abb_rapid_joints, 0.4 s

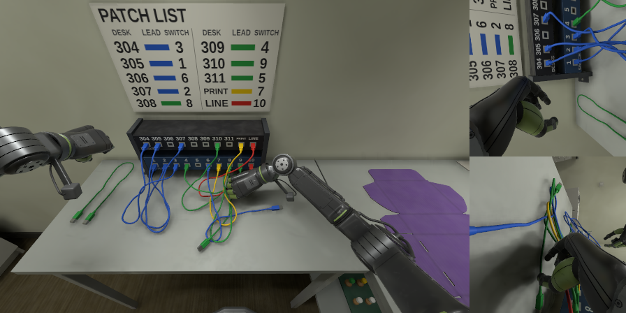R joints 44 23 -47 83 88 -66 -110, 514 4 817, 51 44 -74, -65 76 1, 15, tips 15 26 124, 15 68 125, 6 44 74, -10 40 65, -21 39 60. L joints 122 84 -118 122 52 -53 -3, 496 407 1011, 44 55 -71, -78 63 0, 16, tips 15 -25 124, 15 -68 125, 6 -44 74, -10 -40 66, -22 -39 59. Torso joints 375. Base. Head 0 42. Camera 106 1 1351, 75 0 -67, 0 -100 0
T_ROB_R: MoveAbsJ [44.5,22.9,-47.3,83.3,87.6,-66.0,-110.3], vmax, fine, tool0;
T_ROB_R: g_MoveTo 15.4;
T_ROB_R: Set_thumb [15.0,25.9,124.2];
T_ROB_R: Set_index [15.5,68.4,125.4];
T_ROB_R: Set_middle [5.7,44.1,73.9];
T_ROB_R: Set_ring [-9.9,39.8,65.5];
T_ROB_R: Set_little [-21.3,38.9,59.9];
T_ROB_L: MoveAbsJ [121.7,84.1,-117.7,121.8,51.5,-52.8,-2.8], vmax, fine, tool0;
T_ROB_L: g_MoveTo 15.7;
T_ROB_L: Set_thumb [14.5,-25.2,124.2];
T_ROB_L: Set_index [15.2,-68.1,125.3];
T_ROB_L: Set_middle [6.3,-43.7,73.8];
T_ROB_L: Set_ring [-10.2,-40.4,66.0];
T_ROB_L: Set_little [-21.5,-39.3,59.3];
Set_torso [374.8];
Set_base [0.0,0.0,0.0];
Set_head [0.0,41.6];

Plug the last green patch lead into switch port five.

T_ROB_R: MoveAbsJ [44.4,22.8,-47.5,83.1,87.5,-66.0,-110.5], vmax, fine, tool0;
T_ROB_R: g_MoveTo 15.3;
T_ROB_R: Set_thumb [15.2,25.9,124.2];
T_ROB_R: Set_index [14.4,67.4,125.4];
T_ROB_R: Set_middle [5.5,44.5,74.3];
T_ROB_R: Set_ring [-10.0,40.1,66.6];
T_ROB_R: Set_little [-21.0,38.8,60.0];
T_ROB_L: Set_thumb [14.5,-25.3,124.2];
T_ROB_L: Set_index [14.5,-68.1,125.1];
T_ROB_L: Set_middle [6.2,-43.9,73.5];
T_ROB_L: Set_ring [-10.2,-40.4,66.1];
T_ROB_L: Set_little [-21.2,-39.3,59.3];
Set_base [0.2,0.0,0.0];
